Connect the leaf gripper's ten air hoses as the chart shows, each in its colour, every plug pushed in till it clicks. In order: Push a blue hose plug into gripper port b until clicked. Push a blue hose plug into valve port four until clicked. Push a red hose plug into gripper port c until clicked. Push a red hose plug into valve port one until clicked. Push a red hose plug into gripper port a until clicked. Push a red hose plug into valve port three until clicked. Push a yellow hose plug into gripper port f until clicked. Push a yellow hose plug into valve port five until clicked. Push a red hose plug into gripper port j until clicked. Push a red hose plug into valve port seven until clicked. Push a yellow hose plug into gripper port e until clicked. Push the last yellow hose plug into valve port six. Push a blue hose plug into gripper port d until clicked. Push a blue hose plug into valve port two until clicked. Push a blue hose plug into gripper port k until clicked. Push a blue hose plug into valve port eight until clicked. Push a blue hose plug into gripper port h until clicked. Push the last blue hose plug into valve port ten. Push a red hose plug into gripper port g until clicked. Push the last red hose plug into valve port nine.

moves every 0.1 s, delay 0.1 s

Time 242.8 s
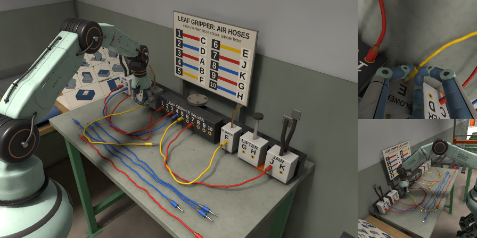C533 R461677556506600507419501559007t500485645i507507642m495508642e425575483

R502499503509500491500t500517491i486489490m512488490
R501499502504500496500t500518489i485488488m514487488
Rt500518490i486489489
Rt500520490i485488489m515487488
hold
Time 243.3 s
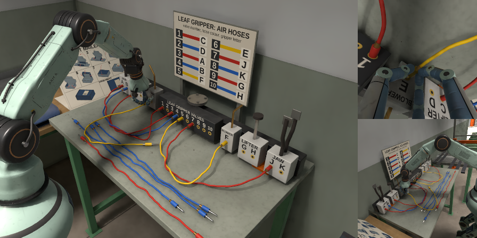C533 R462677557516597516420504559006t500485645i506507642m495508642e422569480

hold
R500500500502500499500t500517491i486488490m514488489
R499501499503500498500t500508496i494495496m507494495
R498501498504501496500t500499500i501500500m499500500
R498501498505501494500t500497500i502501500m498501500
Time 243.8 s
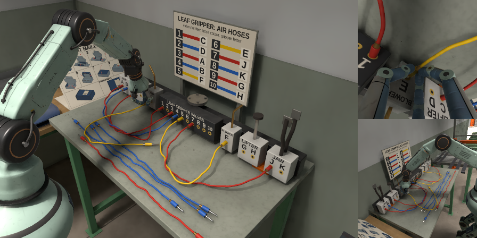C533 R462677557519596519420504560007t500485646i506508643m494508643e422568480

R498501498507501493500t500496500i504502500m496502500
R498502498508501493500t500499500i504498504m497498503
R497502498508501492500t500499500i505498504m497498503
R497502498507501493500i503498503m498498503
R498502499i503499501m502497501
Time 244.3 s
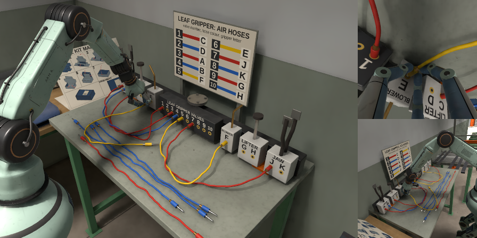C533 R461678557532590531422506562015t500481646i512508646m489507646e419563477

R499501500501500499500
Rt500506498i493495496m507495496
Rt500515493i480489488m518489487
Rt500523488i472485480m526484478
Ri477486482m522485481
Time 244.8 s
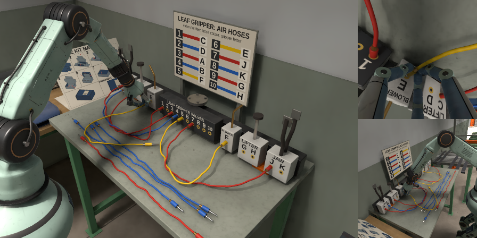C533 R461678557534588533422506563007t500482646i506506644m494505644e418562477

Ri480486484m521486483
hold
hold
R503500502
R505500504500501500500
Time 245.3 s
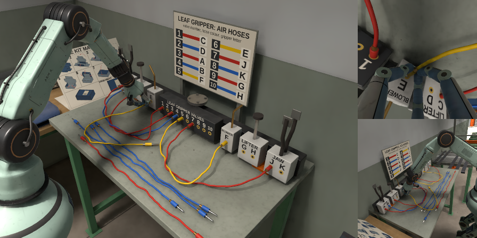C533 R461678557534588533422506563005t500483646i505505643m494505644e418562477

R507500506501502501500t500522487i479485482m523485481
R508500508501502501500t500525485i476484478m525483477
R509500509501502500500t500527483i473482474m527481473
R510501510502502500500t500528482i471481472m528480471
R511501511m527480472
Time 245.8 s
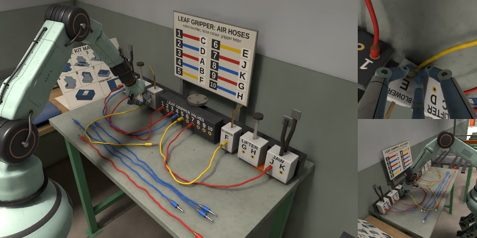C533 R463677558534588532425505566005t500484645i506506643m496506644e419564478

R510501509
R508501507501500500500
R507501507501500500500t500527483
hold
hold
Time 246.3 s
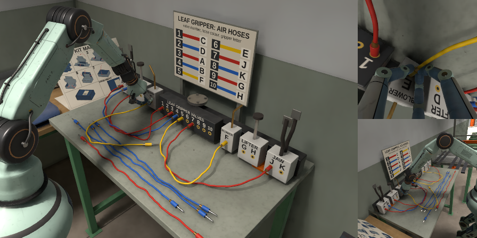C533 R464678559533589532426504567005t500485645i506506644m497507643e420565479

R503501502
R499501498
R498501498
Ri472481473
R500501499t500520489i480486483m519485482
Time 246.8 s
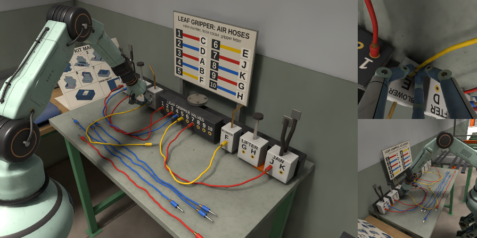C533 R464678559534588533426504567005t500484645i506506643m496506644e419564478

Rt500505497i498497496m501496496
Rt500494501i512505502m486504502
R499501499t500493502i515506503m485505503
R498501498t500493502i516506504m486505503
R497499497t500496501i509503502
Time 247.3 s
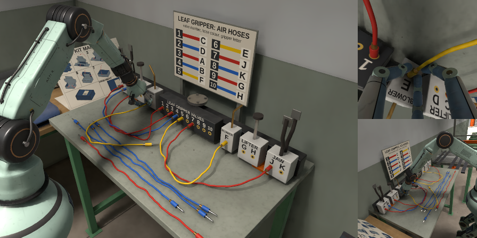C533 R463678559534588533426504567023t500479646i516510645m485510645e419564478

R497498497t500499500i502501501m494502502
R497498497t500501500m497501501
R498499498i498499500m500500501
Rm501499500
hold
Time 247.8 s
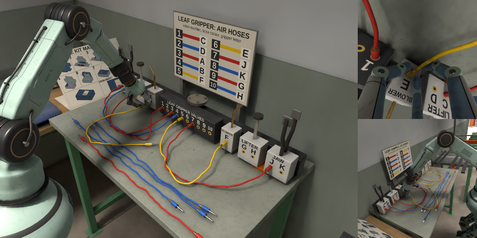C533 R462677557534588533425504567030t500477647i520511647m479512647e418563477

hold
R495487496
R492475489501500500500
R492471474500503502500
R495475460498507504500
R499483451497510506500
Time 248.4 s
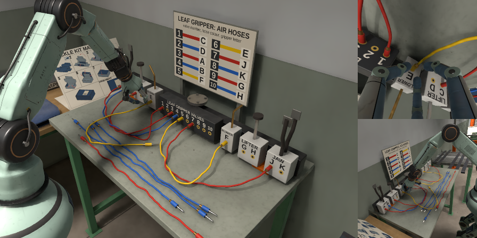C533 R459668549533589532428502569030t500477647i520511647m479511647e416555471

R503492447496512508500
R505498446495514510500
R506501445494516511500
R507504445494517511500
R507506446495518512500
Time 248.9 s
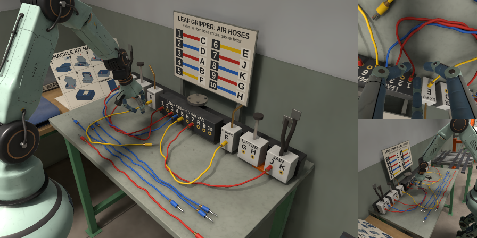C533 R461665520524595518447497585030t500477647i520511647m479511647e416544456

R506512447495519513500
R505519451495518512500
R504527460494515511500
R503530470494511510500
R502527480495508508500
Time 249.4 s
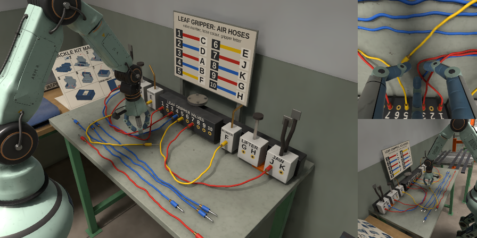C533 R463675495506600505476497597030t500477647i520511647m479511647e423543450

R501520487496505505500
R500511493
R500504498499500501500
hold
hold
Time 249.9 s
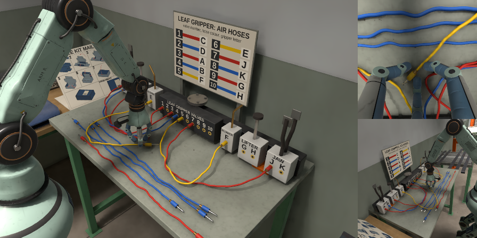C533 R463682490500600500482500598030t500477647i520511647m479511647e429548453

R507502504
R514504507
R515506507
R511506506t500501500i499500500m502499499
R506508503500499499500t500506498i493496497m509495497
